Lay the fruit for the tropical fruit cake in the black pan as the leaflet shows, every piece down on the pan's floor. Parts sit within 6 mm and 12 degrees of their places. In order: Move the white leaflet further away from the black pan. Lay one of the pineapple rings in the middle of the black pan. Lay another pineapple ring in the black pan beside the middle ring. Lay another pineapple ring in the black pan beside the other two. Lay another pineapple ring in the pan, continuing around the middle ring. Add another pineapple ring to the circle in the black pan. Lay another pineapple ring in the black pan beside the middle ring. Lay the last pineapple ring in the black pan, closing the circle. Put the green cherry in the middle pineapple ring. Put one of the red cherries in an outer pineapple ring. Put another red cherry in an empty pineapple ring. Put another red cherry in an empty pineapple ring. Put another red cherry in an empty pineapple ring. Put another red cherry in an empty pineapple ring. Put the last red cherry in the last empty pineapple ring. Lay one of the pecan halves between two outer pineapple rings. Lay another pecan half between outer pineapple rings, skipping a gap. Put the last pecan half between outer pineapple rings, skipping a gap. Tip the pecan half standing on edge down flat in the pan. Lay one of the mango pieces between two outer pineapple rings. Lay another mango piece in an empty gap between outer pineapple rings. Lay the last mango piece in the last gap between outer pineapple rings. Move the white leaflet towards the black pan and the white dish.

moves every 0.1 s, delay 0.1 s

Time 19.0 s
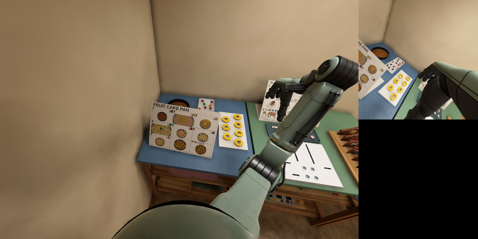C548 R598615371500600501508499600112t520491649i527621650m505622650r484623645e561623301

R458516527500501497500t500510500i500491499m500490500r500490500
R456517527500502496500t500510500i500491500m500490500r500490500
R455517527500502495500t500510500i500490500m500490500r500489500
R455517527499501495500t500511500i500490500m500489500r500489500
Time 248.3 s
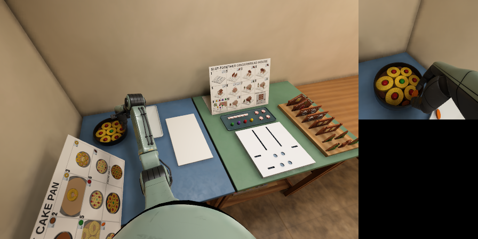C548 R419673395483598487440500580011t520535649i521577650m508553583r487550574e478644304

R453497482495493505500
R457500484496494505500
R463503486497495505500
R474507489497497503500
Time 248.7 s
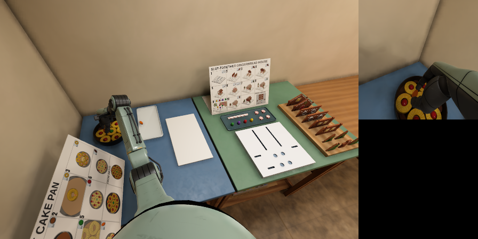C548 R397672387477595478433501574011t520535649i521577650m508553583r487550574e471640305

R484509493498498502500
R493506497
R499502500
hold
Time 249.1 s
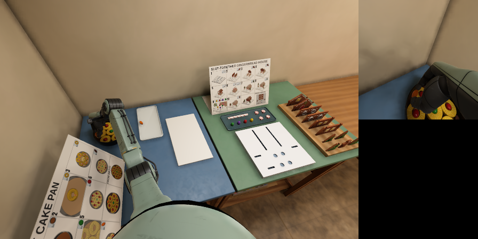C548 R389675383475593474430501571011t520535649i521577650m508553583r487550574e468639305

hold
R500500500
hold
hold
R500504499500501500500
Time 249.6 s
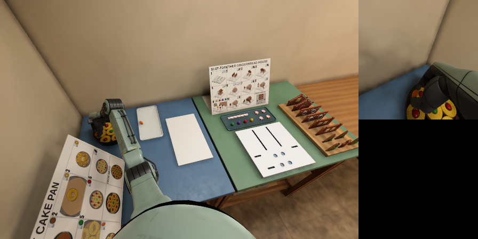C548 R389675383475593475430500571011t520535649i521577650m508553583r487550574e468639305

R499507499
R499508499
R499508500
R500509500
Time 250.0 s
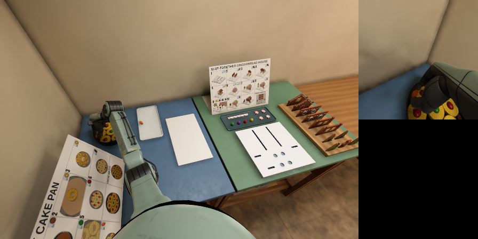C548 R389678383475593475430501572011t520535649i521577650m508553583r487550574e468640304

R500509499
R499507498
R498505497
R498504498
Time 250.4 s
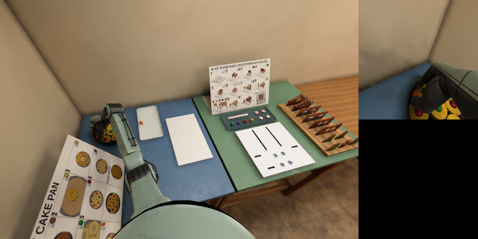C548 R388681382475593475430500572011t520535649i521577650m508553583r487550574e468640303

R499503499
hold
hold
hold
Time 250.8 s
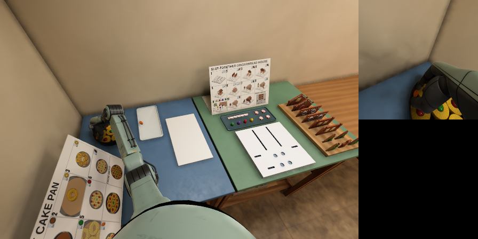C548 R388682382474593475431500572011t520535649i521577650m508553583r487550574e468640303

Rt500501500i500498500
Rt501500500i500499500
Rt500499500i500501500
hold
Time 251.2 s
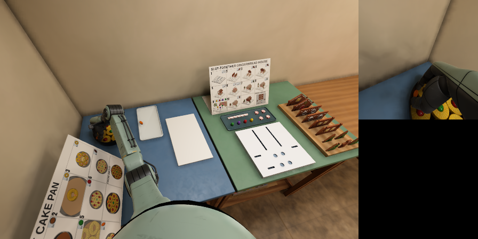C548 R388682382474593475431500572012t520534649i520577650m508553583r487550574e468641303

Rt500499500i500502500
Rt500499500
Rt500497500i499503500
Ri499503500
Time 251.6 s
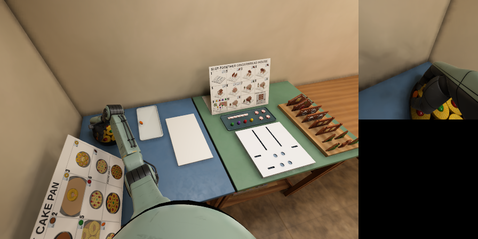C548 R388682382475593475431500572014t519533649i521579650m508553583r487550574e468641303

Rt500499500i499503500
hold
R499496500i500502500
R499489500
R503483502502500499500
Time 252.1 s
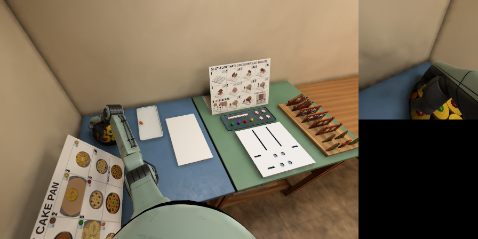C548 R388682382475593475431501572017t519531649i520582650m508553583r487550574e468640303

R510480505503500497500
R521483510504500495500i500499500m500500502r500500502
R533489518506499494500m500499504r500499504
R541496523506499493500m500499504r500499504
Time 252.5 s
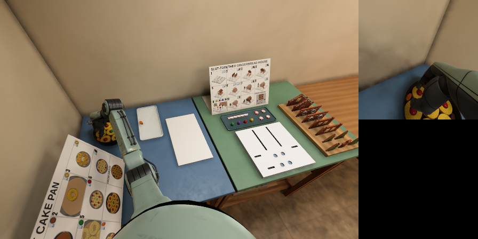C548 R391675384477595478431500572017t519531649i520583650m508553583r487550574e469640304

R545499525507499493500m500500503r500499503
R546499525508499492500m500501502r500500502
R546499524508499492500m500501502
R546499525508499491500
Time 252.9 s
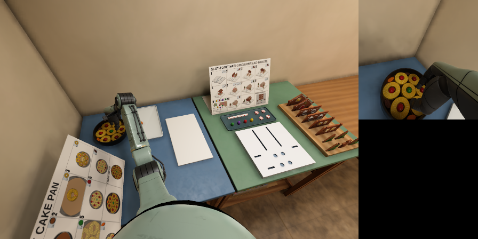C548 R413673396489599490430500571017t519531649i520582650m508552588r487548579e475640307

R546500525508499491500
R543500524508500492500
R539502522508500492500
R531505517506499494500
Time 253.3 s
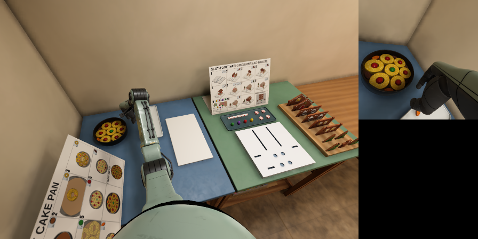C548 R433673407501600502429500570017t519531649i520582650m508552589r487549580e481640309

R521509511504499496500
R512509506502500497500
hold
R500501500
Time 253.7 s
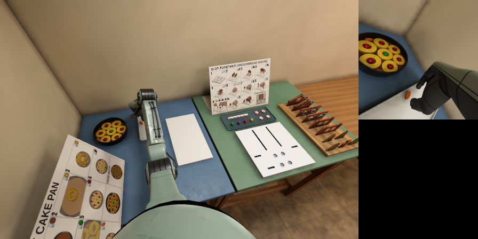C548 R444676413508599508428500570017t519531649i520582650m508552589r487549580e484640310

hold
hold
hold
R500506496501501500500t500498500i499501500
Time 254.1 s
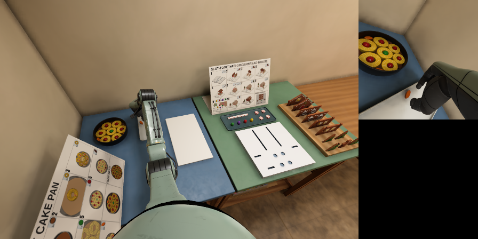C548 R444676413509599508428501570017t519531649i520582650m508552589r487549580e484640310

R499512492501502500500
R499514493i500501500
R500512498
R500510500
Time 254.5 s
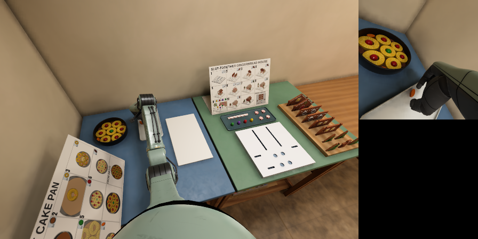C548 R444681411509599509430500571019t519529649i520583650m508552589r487549580e484643307

R501506500
R502503498
R504501495
R507500493
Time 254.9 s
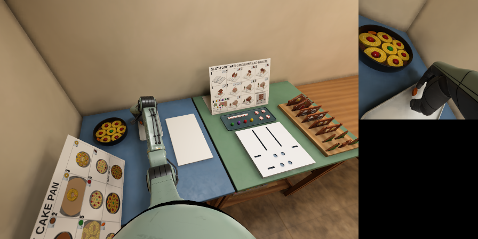C548 R444683410509599509430500571019t519529649i520583650m508553589r487549580e485644306

R509500492
R509500492
R506500494
R502497497499500500500
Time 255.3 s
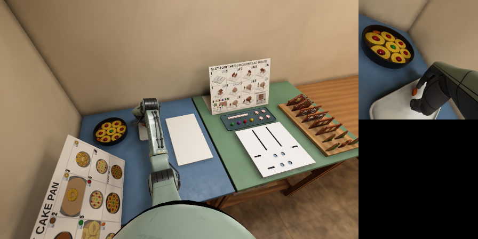C548 R448683407509599509430500571019t519529649i520583650m508553589r487549580e487647302

R499493501
R500489507
R502488509
R502492506
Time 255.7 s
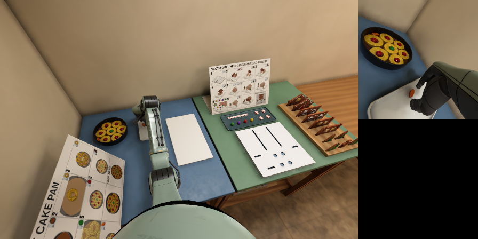C548 R448680408509599509430500571019t519529649i520583650m508553589r487549580e487646304

hold
hold
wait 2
R497505497500499500500
R493510495500498500500
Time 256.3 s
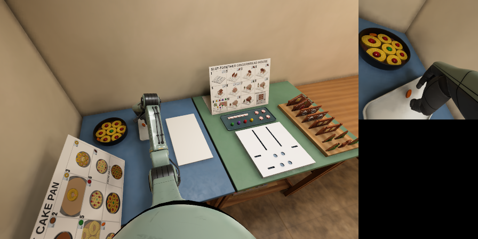C548 R449679409509599508430500571019t519529649i520583650m508553589r487549580e487644306

R494512496
R498511498
R500509500
R500507500
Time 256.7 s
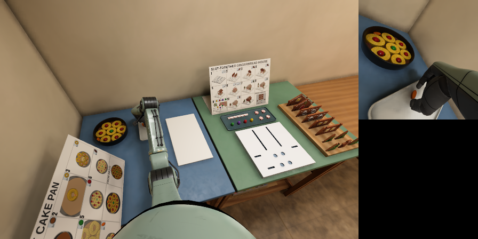C548 R447683408509599508428500570019t519529649i520583650m508553589r487549580e486646304

hold
hold
R500500500
hold
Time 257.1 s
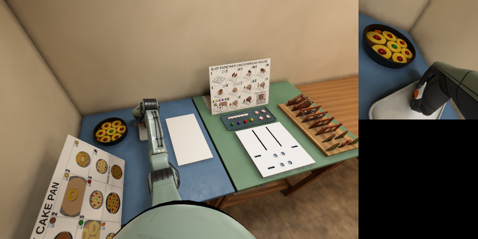C548 R447685408509599508428500570019t519529649i520583650m508553589r487549580e486646303

Rt500502500i500497500
Rt500506500i500494500
hold
Rt500505500i501494500
Rt500501500i500497500
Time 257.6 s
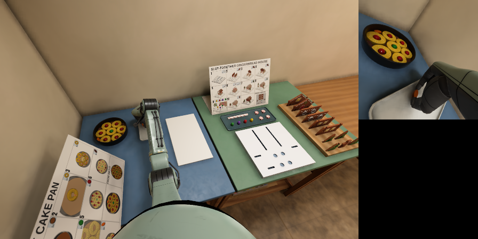C548 R447685408509599509428500570012t519534649i520578651m508553589r487549580e486646303

Rt501503499i501495499m500500498r500500498
R500500500m500500496r500500496
R500495500500499500500t501506499i501494499
R500488500t500506499m500500496r500500497
R498482500501497499500r500501498
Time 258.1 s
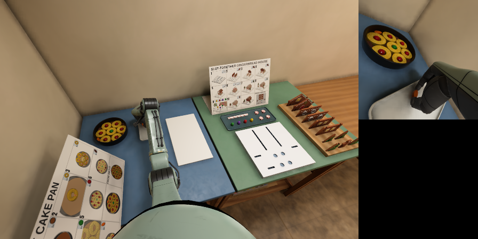C548 R447684407509599509428500569012t520534649i521577651m508553586r487549576e486646304

R495480500502494499500r500501498
R488482500502491498500
R482486500503489497500
R476488501504487497500
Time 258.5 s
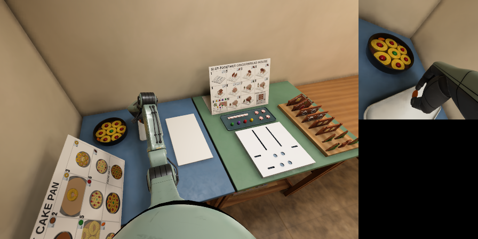C548 R443676408510599513421500561011t519534649i521576651m508553583r487550574e485644306

R472489501504485497500
R471491501504484498500
R472493501505484498500
R472494500505484498500
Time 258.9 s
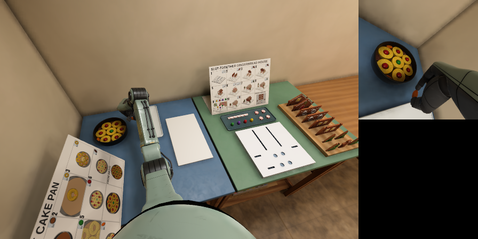C548 R431671409510597522409500541011t519534649i521576651m508553583r487550574e480639309

R473495501506484499500
R473497501506484499500
R474498501506484499500
R474499500505484500500
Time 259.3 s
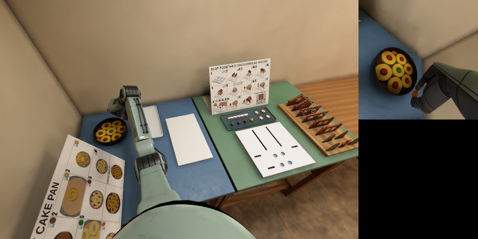C548 R420670410507595531402500520011t519534649i521576651m508553583r487550574e475635312

R474500500505484501500
R475501501506484501500
R476502501506485501500
R478505501505486501500
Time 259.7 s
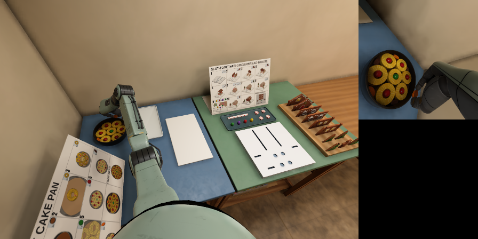C548 R406670410497591541400500493011t519534649i521576651m508553583r487550574e471630315

R481507501504488501500
R487510501503491501500
R492511500502494501500
R496508500
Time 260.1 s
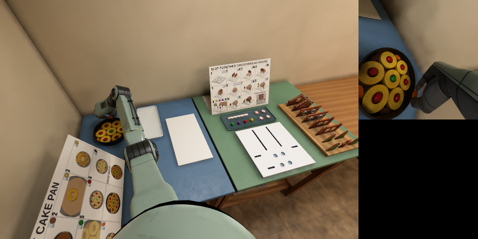C548 R399673411490589545403500477011t519534649i521576651m508553583r487550574e468625318

hold
hold
hold
hold
R500504500t501505499m500500499
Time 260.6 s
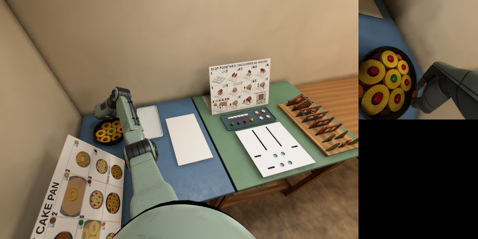C548 R398675411488589545403500475011t519534649i521576651m508553583r487550574e467624319

R499508500501501500500
R498509500
R499508500
R500508501
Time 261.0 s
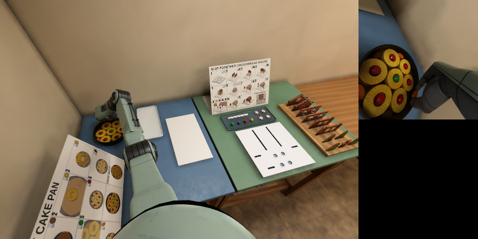C548 R397678411489588546403500476011t520534649i521576651m508553582r487550574e467625318

R500508501
R500507502
R499505503
R499503502
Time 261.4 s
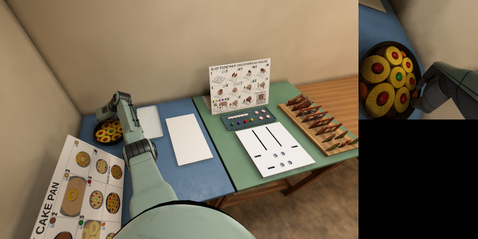C548 R397681412489588546403500476011t520534649i521576651m508553582r487550574e467624319

R500502502
hold
R500501501
hold
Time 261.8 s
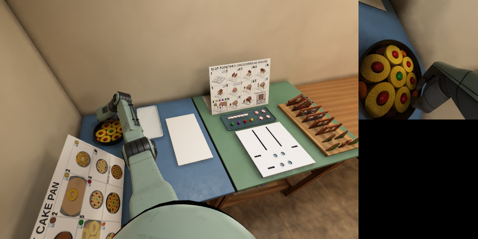C548 R397682413489588546403500476011t521534649i521577651m508553582r487550574e467622320

hold
Rt499503500i501496499
Rt499501500i500499500
Rt500499500i500501500
hold
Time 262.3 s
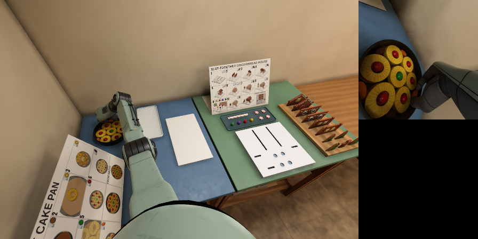C548 R397682413489588546403500476011t522534649i521577651m508553582r487550574e467622320

Rt500499500i500501500
Rt500498500
Rt499496500i499503500
Rt499494500i499505500
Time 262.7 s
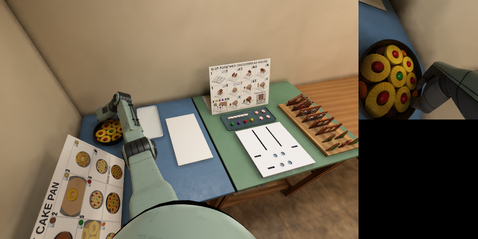C548 R397682413489588546403500476013t522533649i521578651m508553582r487550574e467622320

Rt499494500i499506500
Ri499506500
R500499501t498496500
R500494501t498496500i499505500
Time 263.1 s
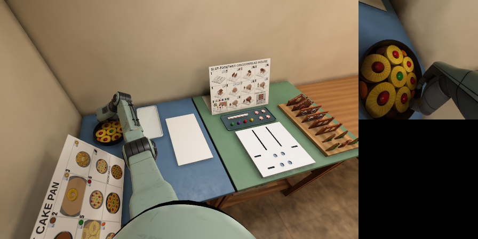C548 R397682412489588546403500476019t522529649i521581650m508553582r487550574e467622320

R500487501499501500500
R500480501498503500500t496500500i499500499m499500507r500499506
R501477501497505499500t497502500i499497499
R503481499494508499500t499505499i501494499m500500503r500500502
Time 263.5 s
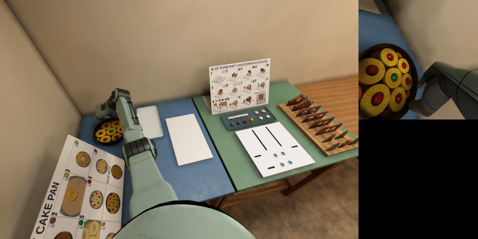C548 R397676412490589544402500479022t520527649i520584650m508552586r487549577e467623320

R504485498492511499500m500500497r500500497
R506488498491513499500t500502500i500500501m500500502r500500501
R507489497491514499500t500501500i499500500m500500502r500500502
R507490497490514499500t499498501i499501501m500500503r500500503
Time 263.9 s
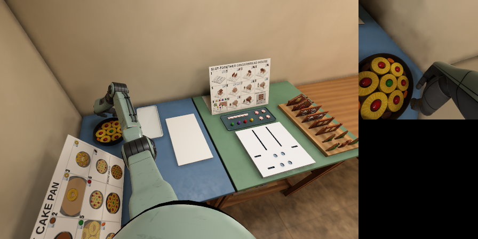C548 R400670411498594534400499496016t520531648i521581650m508552588r487549578e466622320

R507490497490514500500t500499501i500499500
R507490498490514501500t500501500i500501500
R507491498490514501500
R508491498491514502500t500501500
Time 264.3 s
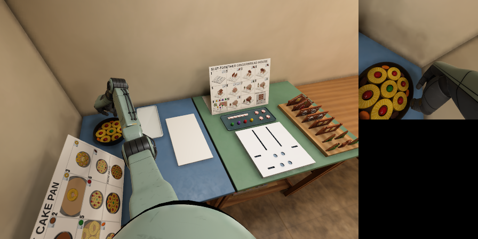C548 R403666409503598518402500518017t520531649i520581650m508552589r487549580e466622320

R508491498491513503500
R507493498492512502500
R506493499493511502500
R505495499494508502500
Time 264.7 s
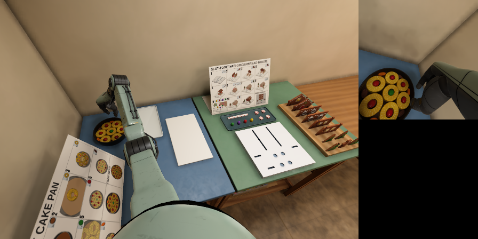C548 R406662408502600505407500537017t520531649i520581650m508552589r487549580e468622321

R504496499496505502500
R502498499498503501500
hold
hold
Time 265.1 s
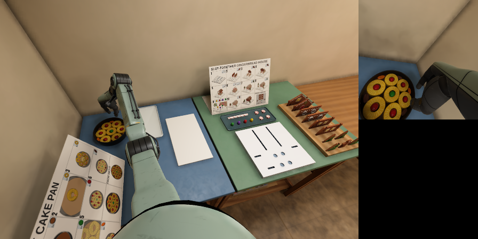C548 R408661407500600500410500544017t520531649i520581650m508552589r487549580e469622321

hold
hold
R494504494499500497500t500498500i500502500
R486509488497501493500
R479513483496502490500
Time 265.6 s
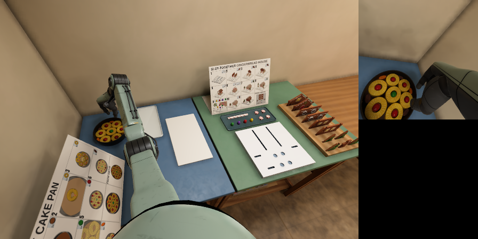C548 R406662405503600498410504544018t519530649i520582650m508552589r487549580e467622320

R476516480495502489500
R477517480494502489500
R480516482495501490500
R486515487497501493500
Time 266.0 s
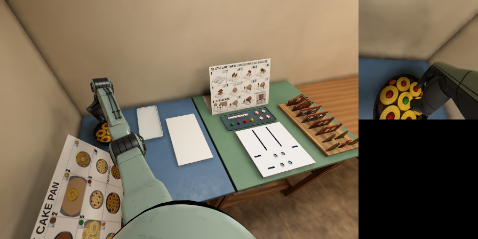C548 R397669397519598489414522546019t519529649i520583650m508552589r487549580e458617319

R491513492498501496500
R496507497
hold
hold
